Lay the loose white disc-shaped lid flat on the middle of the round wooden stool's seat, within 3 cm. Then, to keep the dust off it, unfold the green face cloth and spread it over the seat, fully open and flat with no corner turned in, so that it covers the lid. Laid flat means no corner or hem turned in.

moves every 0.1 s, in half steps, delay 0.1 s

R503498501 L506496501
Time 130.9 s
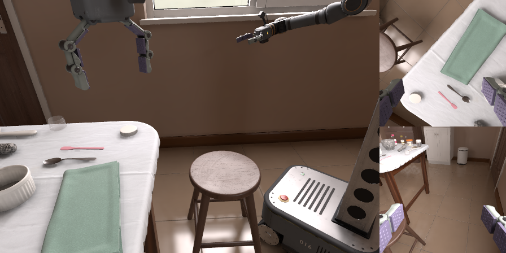C527 R565538557409526469469505595106e669498519 L470523348500600500432500426106e546444369

L503500508497510499500
L499504520493524500495
L494508531489538498500
L491510537486548497492
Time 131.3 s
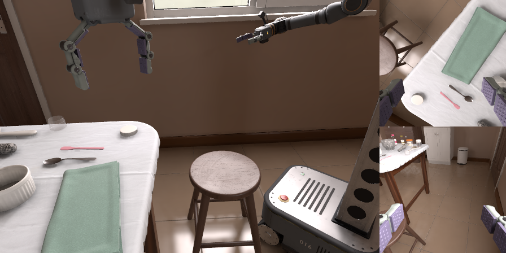C527 R565538557409526469469505595106e669498519 L470523349500600498428499431104e546445369

L491510540486550497500
L489510541486552500500
L489508541486552500500
L488506544486552500495
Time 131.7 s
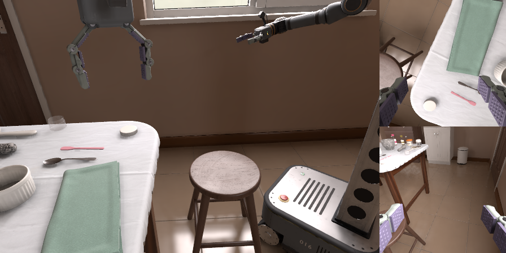C527 R564538558409526469469505595106e669498519 L468525355500600490412495453098e546448371

L487504545486552500500
L485502546485550503496
L485502546485550503500
L485502546485550503497
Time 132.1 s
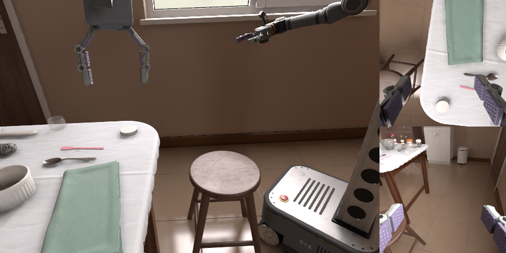C527 R565538557409526469469505595106e670498519 L465526362496598483402493479090e547450372

L484502547486552504500
L482500548484552506496
L483502550484552506500
L484500552486550507497
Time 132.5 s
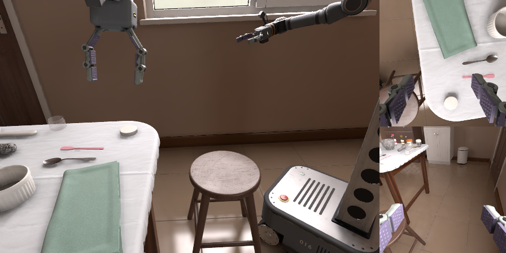C527 R565538557409526469469505595106e670498519 L462527369489597477401490508083e547452372

L485500553486550507500
L487500552486550507496
L487500552486550507500
L487500552487550509500
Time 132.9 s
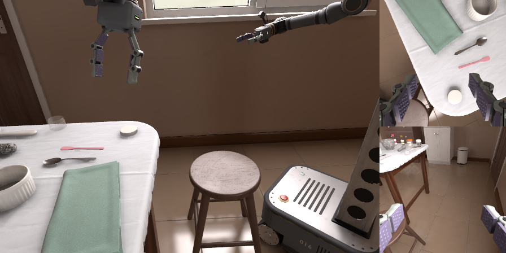C527 R565538557409526469469505595106e670498519 L459528378479594473407489535076e548455372

L487500552487552509500
L490500553485552510500
L491500552485550510500
L491498552483550511500
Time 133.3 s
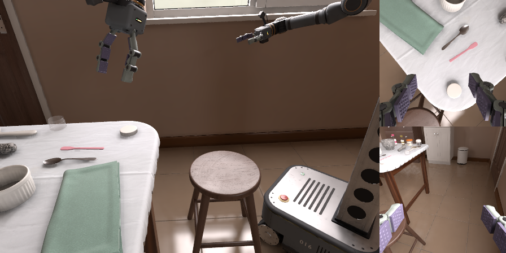C527 R565538557409526469469505595106e670499519 L457528386467591474421489560076e549457372

L490498550483550511500
L490496550483550511500
L493494551482550509500
L493494551481548511500
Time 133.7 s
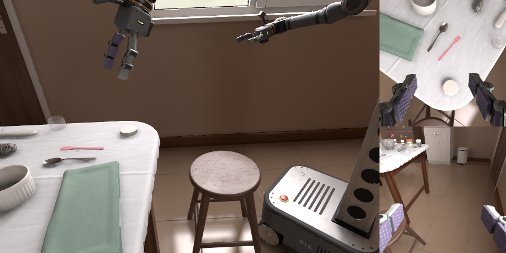C527 R565538557409526469469505595106e670499519 L455528393455586476440491580076e551459372

L494490552480548513500
L494490552480548513500
L496490541483540511500
L499494527
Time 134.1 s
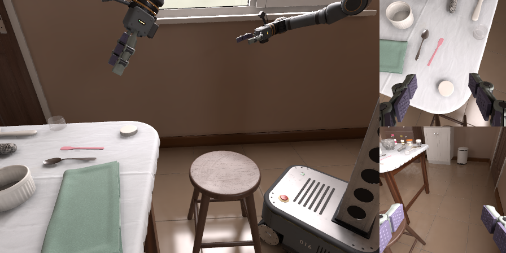C527 R565538557409526469469505595106e670499519 L453527402443580480465499594076e553462372

hold
hold
hold
hold
hold
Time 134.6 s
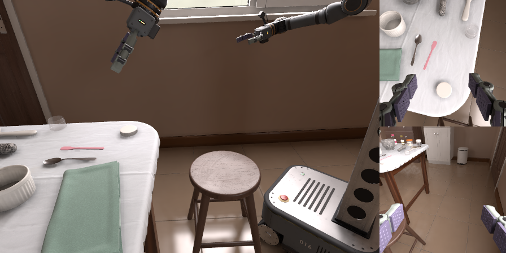C527 R565538557409526469469505595106e670499519 L453527404441579482470500596076e553462372

hold
L504494499
L506492498
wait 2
L504496499
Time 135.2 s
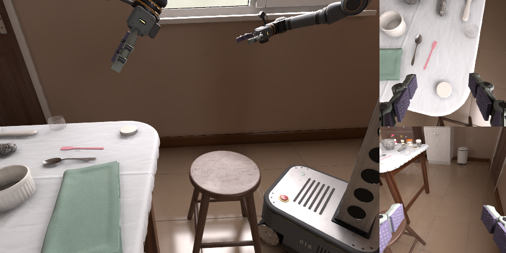C527 R565538557409526469469505595106e670499519 L453527404441579482470500595076e553461371

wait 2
R502500499 L503500501
R502508499e498510501 L503508501e499514503
R502522499e498524501 L504520499e499526503
R503538501e498540501 L504536499e500542500
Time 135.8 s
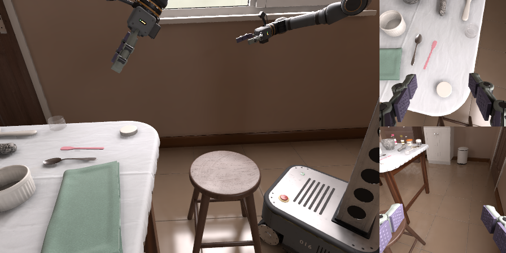C527 R565539557409526469469505595106e669499519 L453527404441579482470500596076e553462371

R503552501e497550502 L503550501e502556503
R503566501e492554503 L503564501e503572508
R503566501e494556502 L503564501e503572508
R503562501e496558501 L502560499e502568506
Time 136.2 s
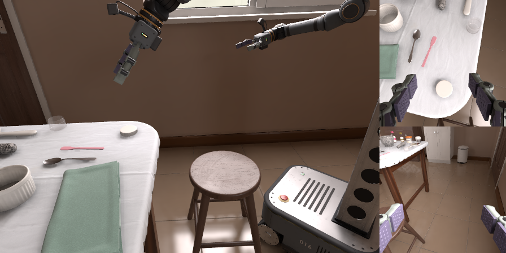C527 R565548557409526469469505595106e669505519 L454536404441579482470500596076e554469372

R502558499e498558501 L502556499e499562503
R502556499e498558501 L504556499e499562503
R502558499e498558501 L504556499e501562502
R503556501e498558501 L504556499e501562502
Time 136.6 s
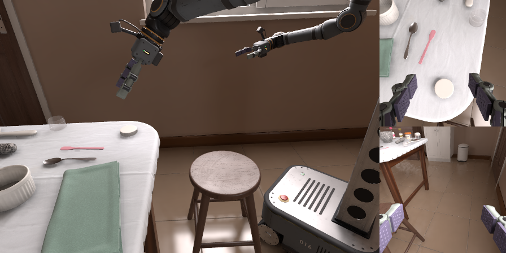C527 R564557557409526469469505595106e669514519 L453545404441579482470500595076e554479372

R503556501e498558501 L503554501e499562503
R503554501e498558501 L503554501e499560503
R503556501e498558501 L503554501e499560503
R503556501e498558501 L503554501e499560503
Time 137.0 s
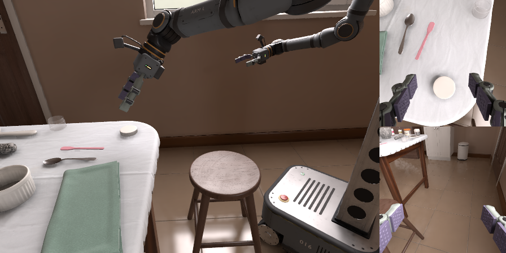C527 R564566557409526469469505595106e669523519 L454554404441579482470500595076e554488372

R503556501e498558501 L502554499e498560501
R503556501e498558501 L502554499e498560501
R502550499e500558500 L502548499e497554499
R502540499e503554498 L503538501e497544495
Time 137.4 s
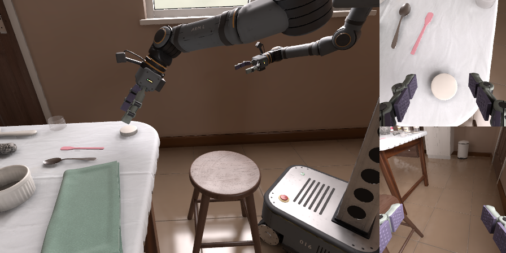C527 R565576557409526469469505595106e669535519 L453564404441579482470500595076e554499372

R502524499e502538499 L503524501
hold
hold
hold
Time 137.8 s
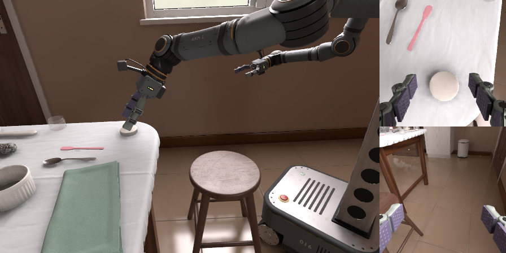C527 R564579557409526469469505595106e670539519 L453568404441579482470500595076e553502371

R503500501
L503500501
L503504501
L503508501
L501512502
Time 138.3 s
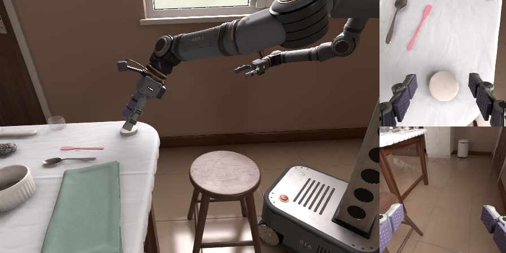C527 R565579557409526469469505595106e669539519 L453568404441579482470500595076e553503372

L501514502
L501514502
L501514502
L501512502
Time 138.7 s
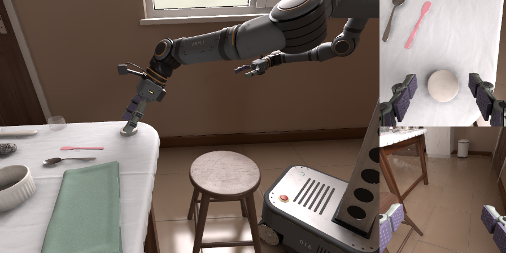C527 R565579557409526469469505595106e669539519 L453570404441579482470500595076e554505373

L503514501
L502512499
L503514501
L503514501
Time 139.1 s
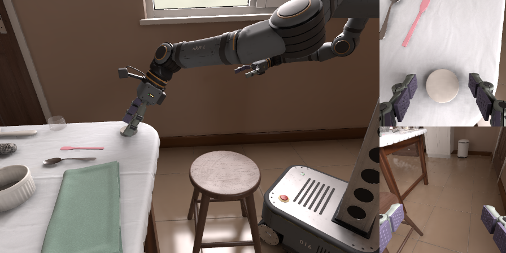C527 R565579557409526469469505595106e669539519 L453573404441579482470500595076e555508375

L503514501
L502512499
L503496501
L502496499500500500497
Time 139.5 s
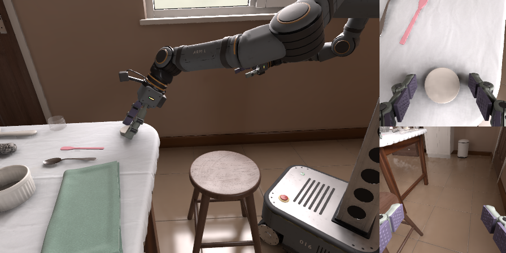C527 R565579557409526469469505595106e669539519 L453575404441579482470500595076e555510376

L502496499500500500496
L502496499500500500508
hold
L503498501
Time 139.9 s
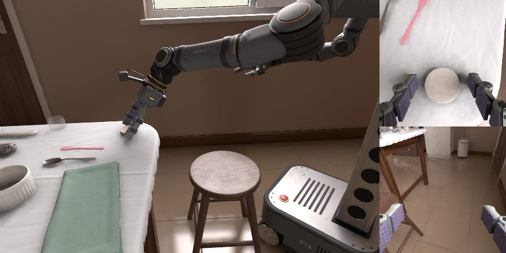C527 R565579557409526469469505595106e669539519 L453575404441579482470500595073e555509376

L503498501500500500488
L506494501
L507488503500500500476
L508488502
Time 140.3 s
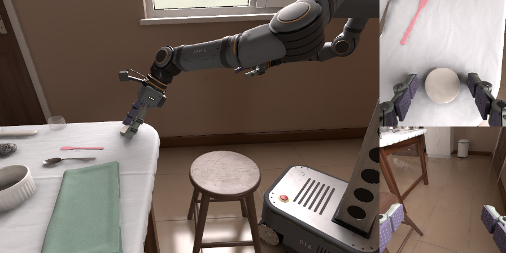C527 R565579557409526469469505595106e669539519 L453574404441579482470500595071e555509376

hold
hold
hold
hold
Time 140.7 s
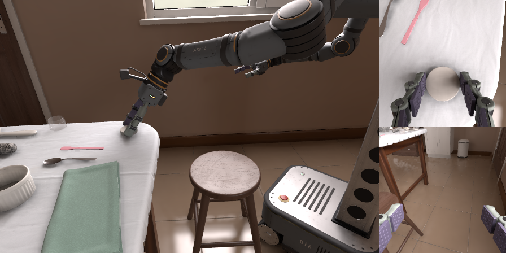C527 R565579557409526469469505595106e669539519 L454573404441579482470500595050e555508374

L503496501500500500490
L502496499500500500490
L502496499500500500490
hold
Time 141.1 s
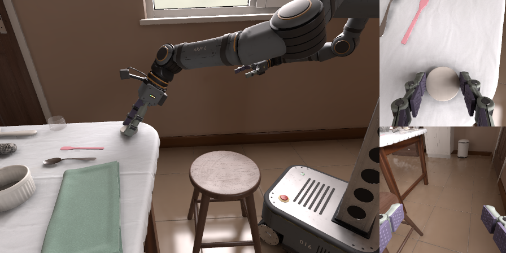C527 R565579557409526469469505595106e669539519 L454573405441579482470500595050e555508374

hold
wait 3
L505470504
L508444512498502501500
L517422529497502502500
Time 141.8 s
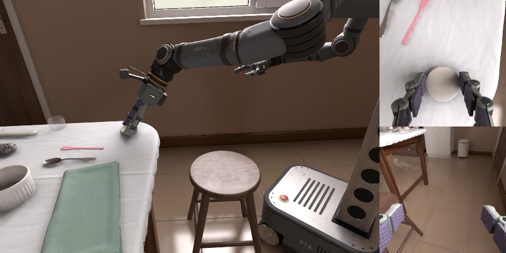C527 R565579557409526469469505595106e669539519 L454573404442579482470500595049e555508374

L531418549494504502500
L548426571492504503500
L564440587491506504500
L576464596492506506500
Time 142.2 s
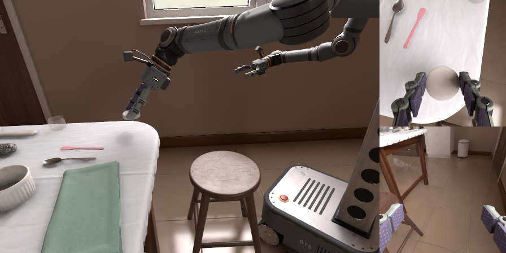C527 R565579557409526469469505595106e669539519 L457562411440578481472502596049e553500371

L586492596494508506500
L591526588499510506500
L591554578503512505500
L591580567505512504500
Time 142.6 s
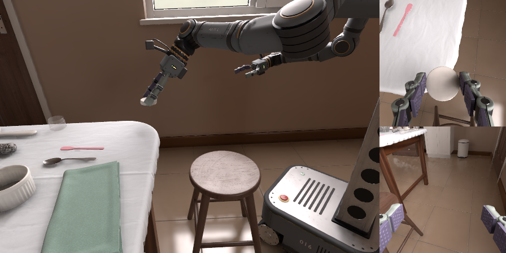C527 R565579557409526469469505595106e669539519 L469559425437575481476505597049e557509374

L588596556507512503500
L586606546508510502500
L585610537507510500500
L585614530504510499500
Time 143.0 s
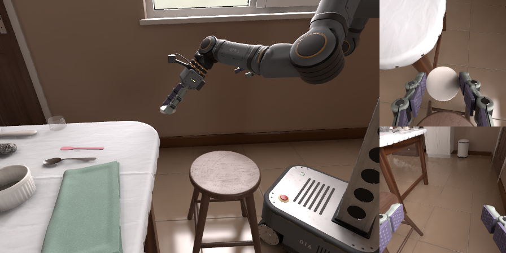C527 R565579557409526469469505595106e669539519 L483573435435575487482502598049e571524379

L586616524504512499500
L587616519502512499500
L588616516502512499500
L590616512502514499500
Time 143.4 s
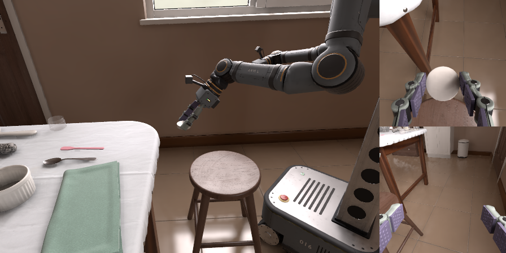C527 R565579557409526469469505595106e669539519 L495591439435575492487500599049e588533385

L590616509501516497500
L592616508499518498500
L593614505499520496500
L595612506499520496500
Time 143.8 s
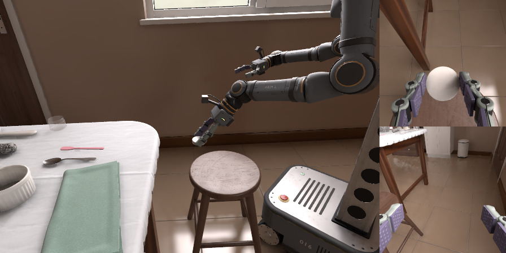C527 R565579557409526469469505595106e669539519 L509609441435576497495500600049e601537391

L597612505501522494500
L600610505500522493500
L597602505500524493500
L574574503500518493500
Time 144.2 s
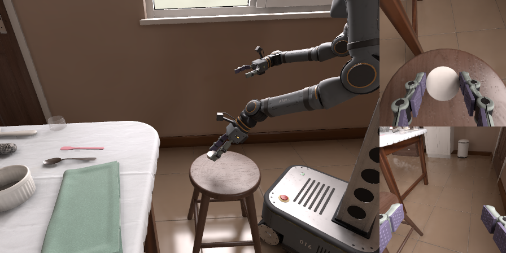C527 R565579557409526469469505595106e669539519 L523627442436577503506501600049e610538395

hold
hold
hold
hold
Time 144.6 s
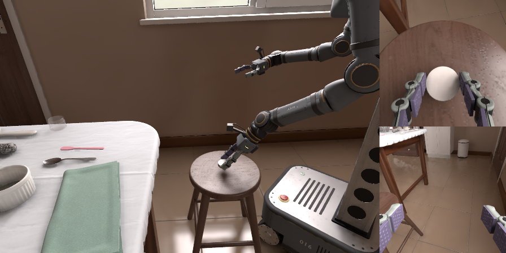C527 R565579558409526469469505595106e669539519 L532636442439579508514500599049e613538397

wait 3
L497500499
hold
L497500499
hold
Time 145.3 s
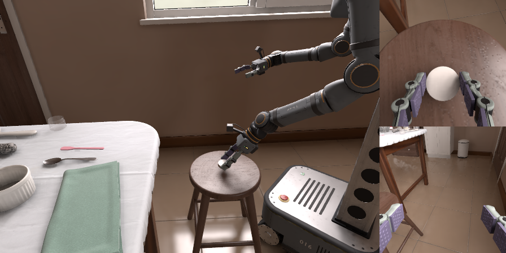C527 R565579557409526469469505595106e669539519 L532636442439579508514500599049e613538397

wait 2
L503502498
L504506495
L506510494
L507512493
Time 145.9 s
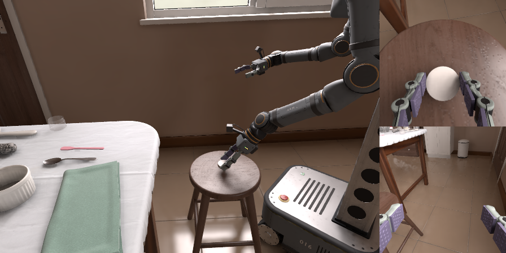C527 R565579557409526469469505595106e669539519 L532637442439579508514500599049e613538398

L506512494503498501500
L504514495
L502514496
L502514499500500500500
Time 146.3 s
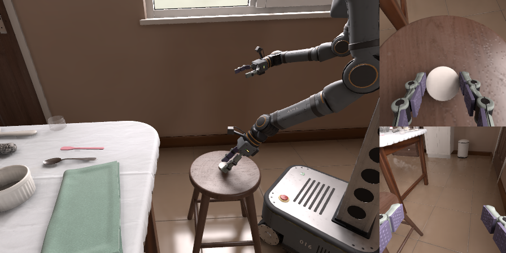C527 R565579557409526469469505595106e669539519 L533639441439579508513500599049e612538398

L502514499
L500514500
L500514500
L502514499
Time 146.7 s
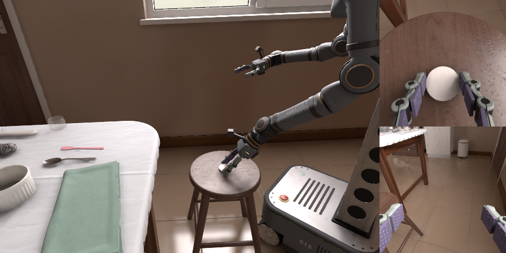C527 R565579558409526469469505595106e669539519 L533641441439579508513500599049e611539399

L502498499
hold
hold
hold
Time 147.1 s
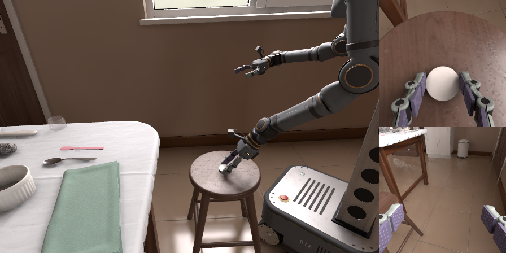C527 R565580558409526469469505595106e669539519 L533642441439579508513500599049e611539400

hold
hold
L500498500500500500510
L500498500500500500509
hold
